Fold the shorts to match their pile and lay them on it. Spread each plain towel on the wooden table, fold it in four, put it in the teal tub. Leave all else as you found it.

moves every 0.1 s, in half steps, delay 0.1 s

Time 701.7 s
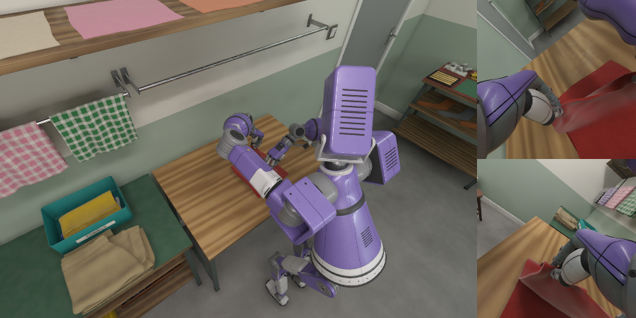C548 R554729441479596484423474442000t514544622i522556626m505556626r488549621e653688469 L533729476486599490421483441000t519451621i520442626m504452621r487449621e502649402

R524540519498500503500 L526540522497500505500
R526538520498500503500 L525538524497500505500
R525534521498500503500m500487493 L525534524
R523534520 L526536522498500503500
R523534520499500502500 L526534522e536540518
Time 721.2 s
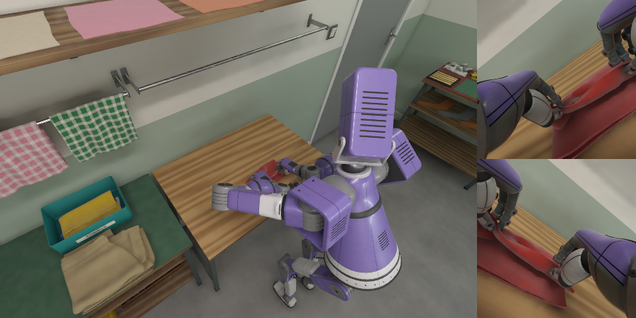C548 R567748450475591532443459571000t517545621i522559626m504558625r487551622e660712452 L537748431479592533550539423000t516453621i524442625m505443626r487448622e496682367

R504498498493500496500t502520490i498480492m501491496r500502500 L502498497495500497500t502480490i496517493m500510495r500499499
R502498497492500493500t499503499i499492497m500498499r500506500 L505498496493500496500t500498499i497506498m500502498r500495499
R502498497492500493500t498491503i499499499m500501500r500508500 L505498496493500496500t499510502i497501499m500499499r501494499
R502498497493500496500t498485503i499504499m500506500r500509500 L502498497493500496500t500517503i498495500m500494500r501490500
R504498498494500494500t498489502i499501499m500502500r500504500 L502498497493500496500t500513503i499499500m500498500r500496500
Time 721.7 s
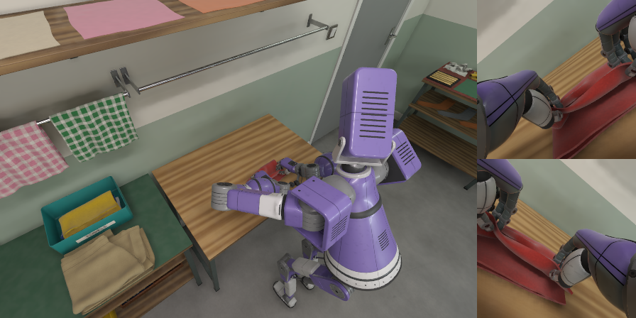C548 R567747449479594526441466574005t516539624i521559626m504559625r487558622e660712453 L538747429482594528551533421004t515460623i521441625m504441625r487442621e496681367

R504498498492500493500t499490501i499506500m500506500r500506500 L502498497494502494500t500512501i500494500m500494500r500494500
R502496497491500495500t500498500i500502500m500502500r500503500e494492510 L502498497494502494500t500503500i500498500m500498500r500498500
R502496497493500496500t500495500i500506500m500506500r500507500 L503498495493500496500t500505500i500493500m500493500r500493500
R503498495494498494500t500499500i500501500m500501500r500502500 L505496496493500496500t501500500i500498500m500498500r500498500
R503498495492500493500t500494500i500506500m500506500r500506500 L504496498493500496500t500505500i500493500m500493500r500493500
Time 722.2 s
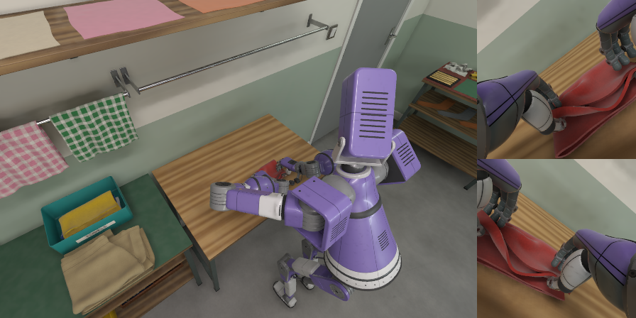C548 R568747448484597520440474575023t515528625i521566625m504566625r487566622e659710455 L538747428486597522552526419025t515473625i521434625m504434626r487433621e495679366

R503498495492500493500t500499500i500502500m500502500r500502500 L504498498491500495500t500501500i500498500m500499500r500499500
R502496497494500494500t500494500i500507500m500507500r500506500 L503498495491500495500t500506500i500494500m500494500r500494500
R502496497494500494500t500499500i500501500m500501500r500501500 L503496495493500496500t500502500i500499500m500499500r500499500
R503496495492500493500t500494500i500506500m500506500r500506500 L503496495494500494500t500507500i500494500m500493500r500494500e500484504
R503496495491500495500t500498500i500501500m500501500r500501500 L504496498492500493500t500502500i500499500m500499500r500499500e498484503
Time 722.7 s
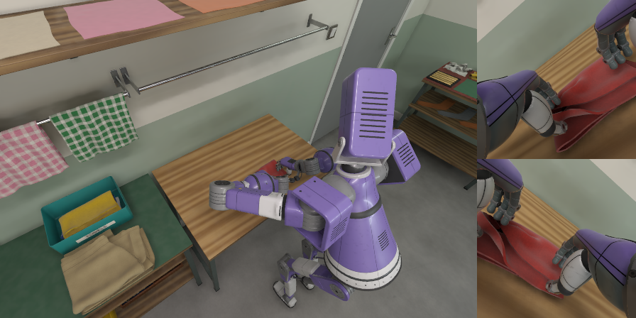C548 R569746446489599513438483577033t515523625i521571625m504571625r487572622e657710456 L539746427490598515553518417035t515478625i521428625m504428626r487428621e494677366

R502496497491500495500t500493500i500506500m500506500r500506500 L504496498491500495500t500506500i500494500m500494500r500494500
R504498498494500494500t501498500i500501500m500501500r500501500 L503498495491500495500t500501500i500499500m500499500r500498500
R502498497494500494500t501494500i500506500m500506500r500506500 L503498495491500495500t500506500i500494500m500494500r500493500
R503498495492500493500t500499500i500501500m500501500r500501500 L502498497491500495500t500502500i500499500m500499500r500499500
R502498497492500493500t500494500i500506500m500506500r500506500 L502496497493500496500t500506500i500494500m500494500r500494500
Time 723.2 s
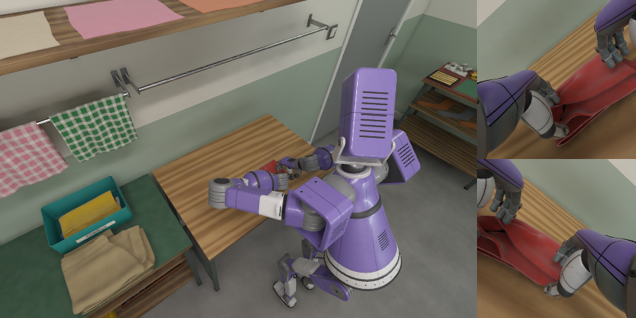C548 R570745445495600506437492578047t515516625i521578625m504578626r487578622e656709457 L541745425495600507554509416048t515485625i521422625m504422626r487421622e494674366

R502498497494500494500t500493500i500507500m500507500r500507500 L502496497493500496500t500507500i500493500m500493500r500494500
Li500494500
R500498500498500499500
hold
hold
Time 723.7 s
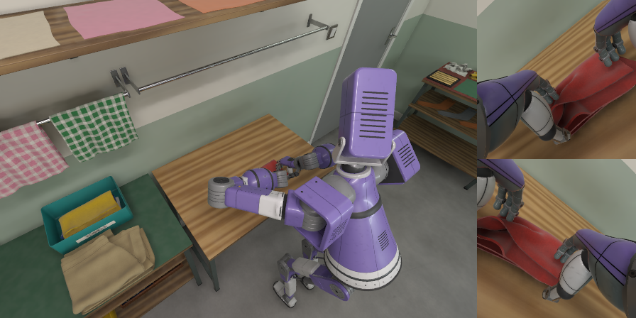C548 R571745444498600502437497578061t515509625i521585625m504585626r487585622e655708457 L541745425498600503554504416062t515492625i521415626m504414626r487415622e493673366

L498506503498500499500t500499500m500501500r500502500
L497510505497500498500t501500500r500501500
L494510506497498498500t501495500i500502500m500502500r500505500
L495508504497498498500t500499500r500501500
L498508503498500496500t500493500i500504500m500503500r500504500
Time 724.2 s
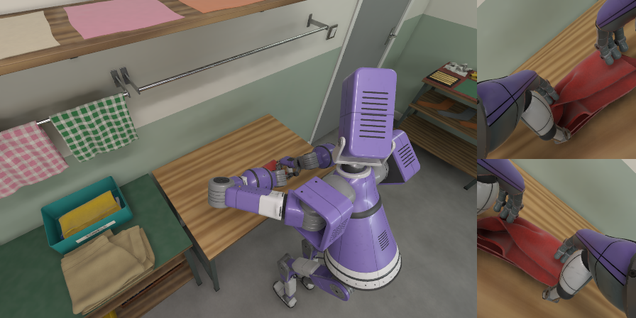C548 R571745444498600502437497578061t515509625i521585625m504585626r487585622e655708457 L540747426499600501555502416059t515489625i521416626m504416626r487418622e493673366

L499506502498500496500t500499500i500502500r500501500
L501506498497500498500t500495500i500503500r500504500
L505504496497500498500t501487498i500508499m500505499r500505500
L507504492495500497500t500498500i500502500m500502500r500503500
L506504490t500490498i500507499m500506499r500505500
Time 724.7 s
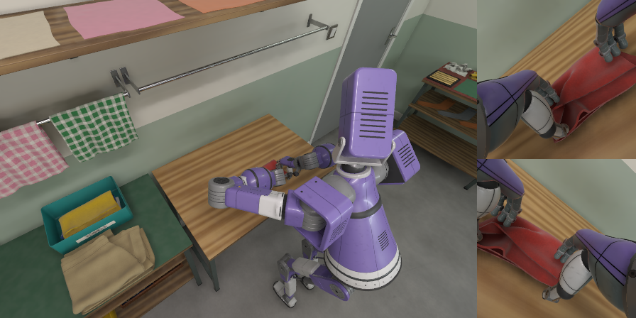C548 R571745444498600502437497578061t515509625i521585625m504585626r487585622e655708457 L541748425502600498555497416042t516479624i521423625m504421625r487423622e493674366

L506504490497500498500t499504500i500500501m500502500r500499500
L505502491t499502500i500502500m500502500r500501500
L505502491498500499500m500501500e501496503
L505502491t500499501i500503500m500502500r500503500
L505502491t500497500m500501500r500505500
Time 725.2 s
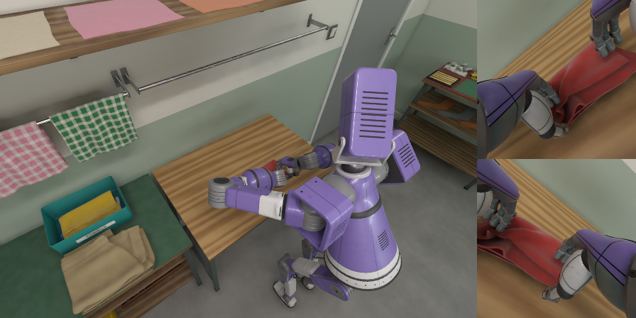C548 R571745444498600502437497578061t515509625i521585625m504585626r487585622e655708457 L542749422503600495555495416041t515481624i521425625m504424625r487425622e493674366

L506504490t501487498i500508499m500503499r500505500
L506502490t500498500i500502500m500504500r500501500
L505502491t501492499i500505499m500503500r500503500
L505502491t500503501i500500501m500500501r500501500
L505502491t500499500i500501500m500501500r500503500
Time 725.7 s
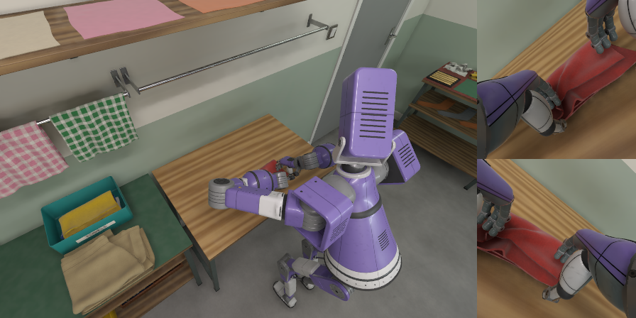C548 R571745444498600502437497578061t515509625i521585625m504585626r487585622e655708457 L544750420503600495554494416027t516472624i521431625m504428625r487430622e494675366

L503502495t501489497i500507498m500505499r500504500
Lt500502500i500500499m500503500r500499500
Li500498500r500498500
Lt499508502
Li500498501
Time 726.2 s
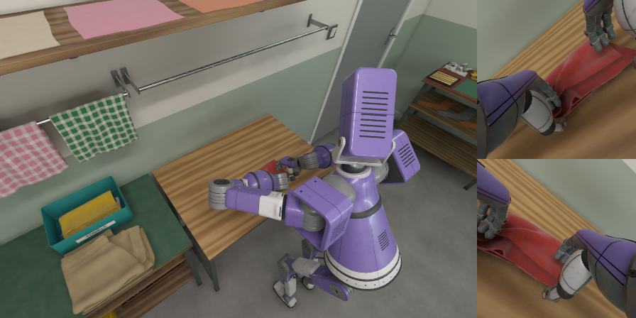C548 R571745444498600502437497578061t515509625i521585625m504585626r487585622e655708457 L544750419503600495555494416027t515474624i521432625m504431625r487431622e494675366

hold
L499500497
L498500496
L496502495
L496502495
L497502494
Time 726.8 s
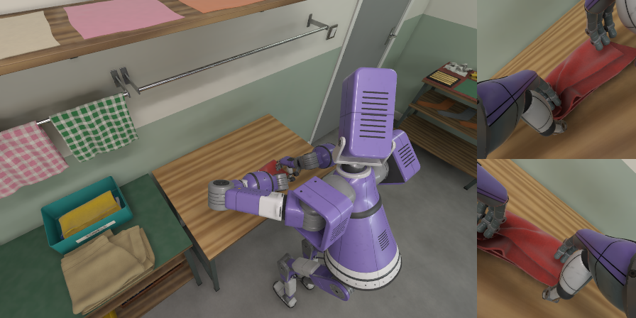C548 R571745444498600502437497578061t515509625i521585625m504585626r487585622e655708457 L544750418503600495555494416030t515476624i521430625m504431625r487430622e493675365

L495500493
L493500492
L491500492
L491500492
L491500492
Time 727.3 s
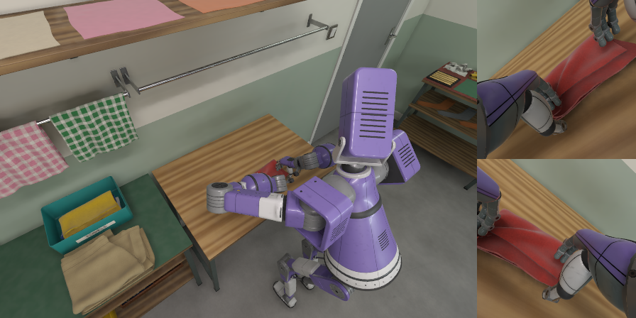C548 R571745444498600502437497578061t515509625i521585625m504585626r487585622e655708457 L542750416503600495555494416030t515476624i521430625m504431625r487430622e492675362

L491502492
L493502492
Le498494496
L498500499
hold
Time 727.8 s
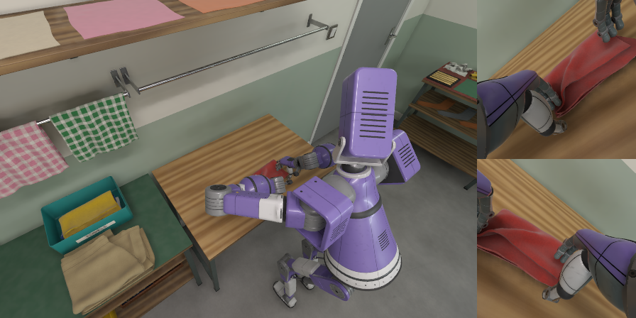C548 R571745444498600502437497578061t515509625i521585625m504585626r487585622e655708457 L540750414503600495554494416030t515476624i521430625m504431625r487430622e491674359

L500500500
L500498500t500502500i500499500m500498500r500498500
R498500499 L501490498502502501500
R497500501 L501480498503502502500t500503500i500498500m500497500r500497500
R496500502 L501478498505500503500i500498500
R496500502502500501500 L501482498t500503500i500497500m500498500r500498500
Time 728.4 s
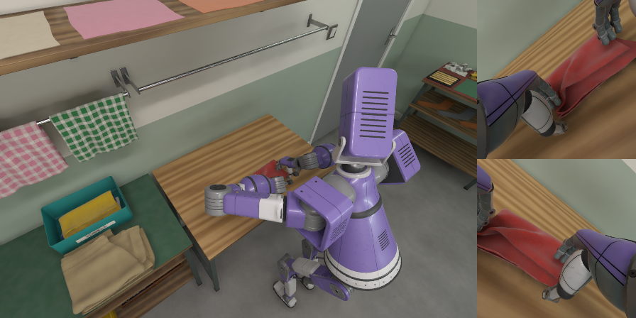C548 R571745444498600502437497578061t515509625i521585625m504585626r487585622e655708457 L540748414502600497554496416034t515478624i521429625m504429625r487428622e491673358

R496500502 L502488501503500502500t500503500i500497500m500497500r500497500
R496500502 L502494504503500502500
R496500502 L502498508503500502500t500504500i500496500m500496500r500496500
R498502503 L502498513503500502500t500503500i500497500m500498500r500498500
R498502503502502501500 L504498516503498502500t500505500i500495500m500495500r500495500
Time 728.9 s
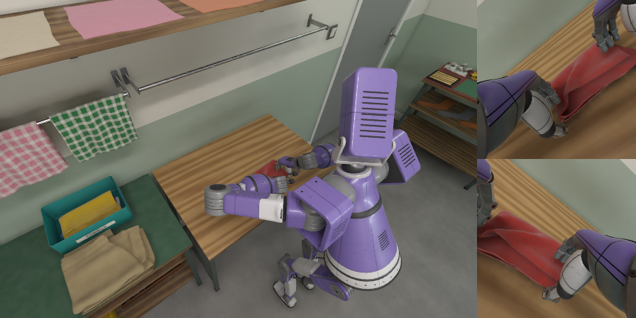C548 R570745445498600503437496578061t515509625i521585625m504585626r487585622e654708457 L541745415500600500554500416042t515482624i521425625m504424625r487424622e491673359

R498502503 L504498521503498502500t500502500i500498500m500498500r500498500e507500525
R498502503 L503498523502498504500t500505500i500495500m500495500r500495500e506498526
R497500505 L503498523502500504500t500502500i500498500m500498500r500498500e508502523
R495500504501502503500 L504500521503500502500t500506500i500495500m500494500r500494500e505502519
R496502502 L502500520i500496500m500496500r500496500
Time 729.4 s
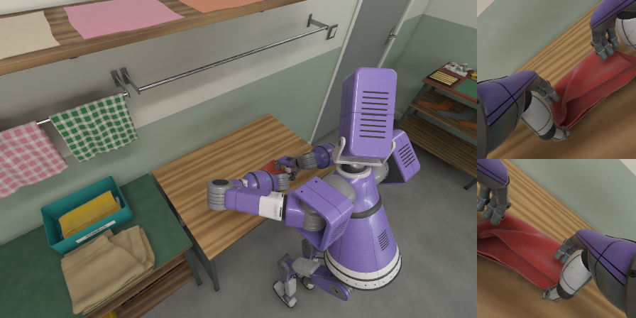C548 R569746446497600504438495578061t515509625i521585625m504585626r487585622e654709457 L542745421498600503555504417054t515487624i521419625m504419625r487418622e493673364

L502498513502500501500
hold
hold
R500502500 L499502497500498500500
R500508500503500499500 L499504497
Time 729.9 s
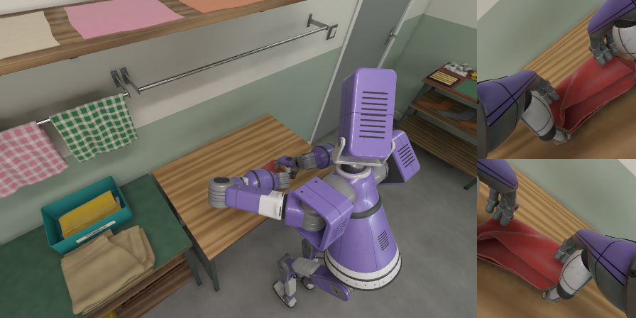C548 R568746446496600504439495579061t515509625i521585625m504585626r487585622e654709457 L542744424497600505555506417062t514492624i521415625m504415625r487415622e493674366

R500514500 L499506497
R501518498502500501500e502500497 L498506499502500501500
R500520500503500502500 L499506497
R500518500503500502500 L499508497501502503500
R503514499504500500500 L500510500
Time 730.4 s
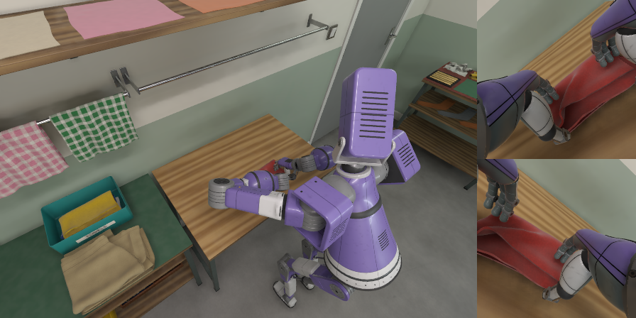C548 R568749446495600506439492579061t515509625i521585625m504585626r487585622e655710456 L542746423497600506555507417062t514492624i521415625m504415625r487415622e494675366

R510512503 L500512500502500501500
R514510508502502501500 L501514498
R512508507501500503500 L501514498502500501500
R508506502501500503500 L500514500503500502500
R504506500502500501500 L500516500503500502500
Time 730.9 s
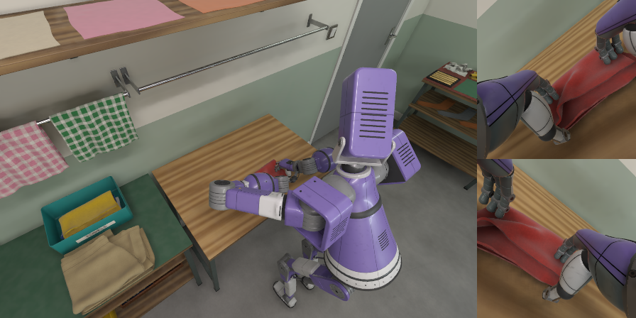C548 R571753447494599508439490578061t515509625i521585625m504585626r487585622e658710455 L542749423495600507555508417062t514492624i521415625m504415625r487414622e494677366

R502506501502500501500 L500518500503500502500
R502506501502500501500 L500518500503500502500
L501516498503500502500
R500504500 L501510498
L500504500
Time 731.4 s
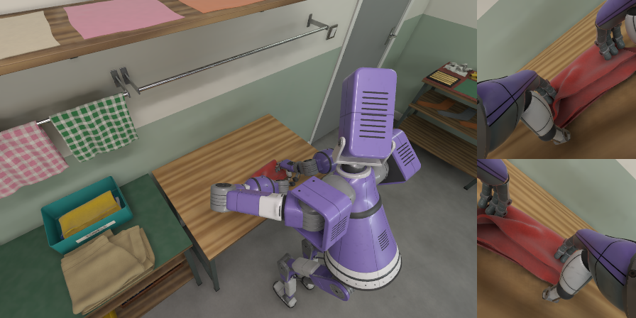C548 R571754448493599510439488578061t515509625i521585625m504585625r487585622e659710455 L542754423493599510555512417062t514492624i521415625m504415625r487414622e495681366

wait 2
L500502500
L500504500
R501504503m500500499
hold
R500504500 L499504502
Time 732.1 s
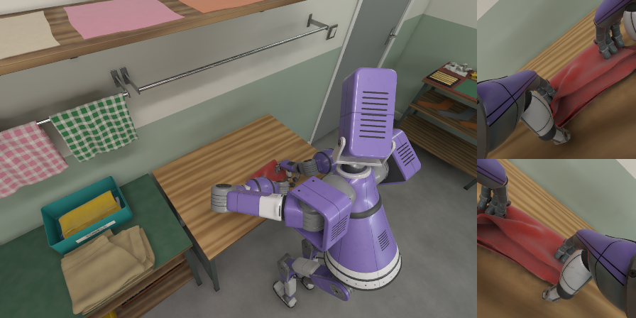C548 R571754448493599510439488578061t515509625i521585625m504585625r487585622e659710455 L542754423493599511554513417062t514492624i521415625m504415625r487414622e495682366

hold
Rm500500501
R499504502
L500504500
hold
Ri500501500r500501500
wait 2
R502504501500500500500m499500501
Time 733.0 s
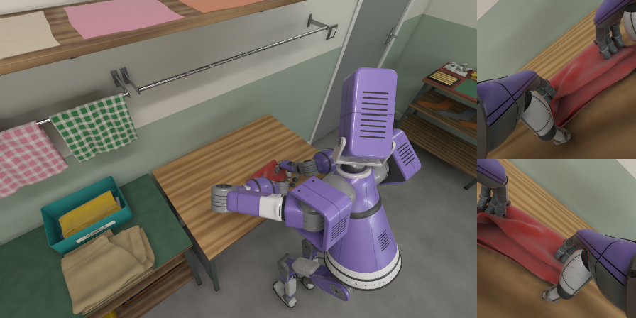C548 R571754448493599510439488578061t515509625i521585625m504585625r487586622e659710455 L542755423493599511554513417062t514492624i521415625m504415625r487414622e495682366

R502506501502500501500 L500504500500500500500
R500506500502500504500 L500506500503500502500
R500506500504500505500 L500506500505500503500
R502506501504500505500i500501500 L500506500503500502500
R502508501 L500508500503500502500t501500500
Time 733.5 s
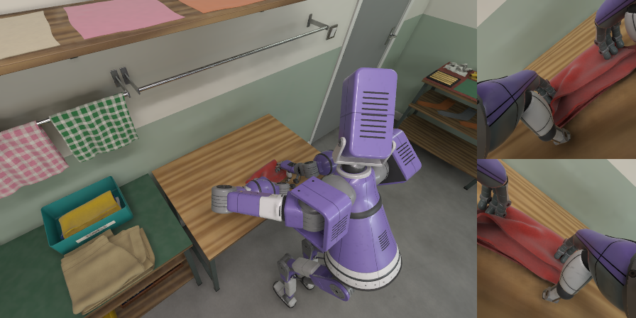C548 R571754448490599513439483578061t515509625i521585625m504585626r487586622e660711454 L542755423491599514554516418062t514492624i521415625m504415625r487414622e496683365

Rt500499500m500499500 Lt501499500
R499506502502502501500t500501499i500499500r500496500 L499506502t501496500i500502500m500501500r500506500
R498506503t500508499i500495500m500497499r500493500 L498506503t501489500i500506500m500503500
R497506505503500502500t501519499i500489500m500494499 L497506505503500502500t502479498i500511499m500506499
R497504505t502532494i500481498m500489498r500495500 L497504505t503466493i500519497m500510498r500503500
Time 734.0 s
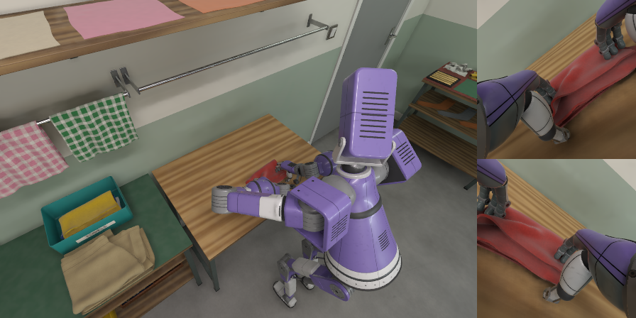C548 R571755448489598515440482578056t515512624i521583625m504584625r487581622e661711453 L542755423491598515554518418054t515486624i521418625m504417625r487419622e496684365

R498502503502500501500t502525495i500483498m500489499r500494500 L498502503503500502500t501480496i500514498m500509499r500506500
R499504502502500501500t499489502i500501500m500498501r500498500 L499504502t499514502i500498501m500503501r500502500
R499504502503500502500t499478504i500508501m500503502r500501500 L497506501501500503500t498527505i500492502m500499502r500499500
R499504502t499482503i500506501m500501501r500499500 L497504501501500503500i500494502m500501502r500502500
R498506503502500501500t499488501i500505501m500502501r500499500 L496504502502500501500t499509501i500495501m500501501r500501500
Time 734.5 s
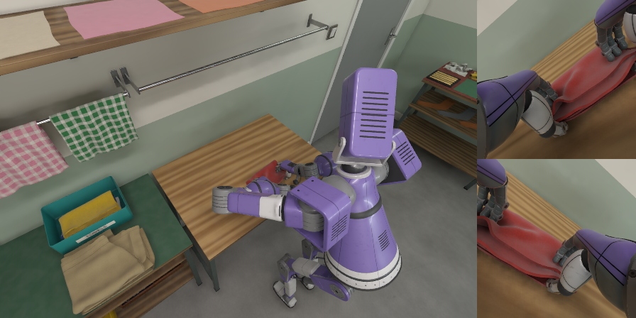C548 R570754449487598518440478577037t515524623i521575625m504575625r487577622e661712453 L541755424488598518553521418042t515480624i521424625m504423625r487422622e496684366

R498506503501500503500t499492501m500501501 L498508503503500502500t499504500i500498500
R498506503502500504500t499495501i500499500m500500501r500499500 L497508501503500502500t500501500i500501500m500502500r500501500
R498508503503500502500t500499501r500497500 L496508502503500502500t500497500i500503500r500503500
R498508503503500502500t501511499i500492499m500497499r500495500 L496508502502500504500t501484498i500510499m500505499r500506500
R498506503503500502500t502524494i500486497m500494498 L495506504504500505500t503470492i500517496m500508497
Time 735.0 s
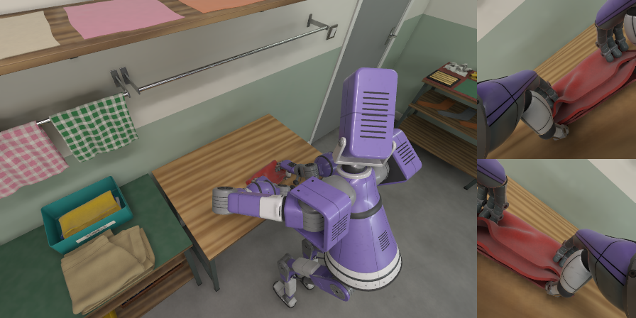C548 R570754450484597520441475577039t515521624i521576626m504574626r487574622e661712453 L541754425487597521553524419043t515483624i521425626m504426626r487426622e496685365

R497506505505500503500t504535487i499479494m500489496r500496500 L495504504505500503500t504461485i499523493m500512496r500505500
R496504502505500503500t503526489i499482495m500489497r500495500 L499504502505500503500t503474489m500511497r500506500
R497502501504500505500t501514495m500492499r500495500 L499504502505500503500t501487496i500512497r500506500
R498502503506500506500t501508498i500490498m500495500r500495500 L496504502505500503500t501493498i500510498m501506499r500505500
R498504503507500504500i500490498m500495500r500496500 L496504502507500504500t500493498m501507499r500505500
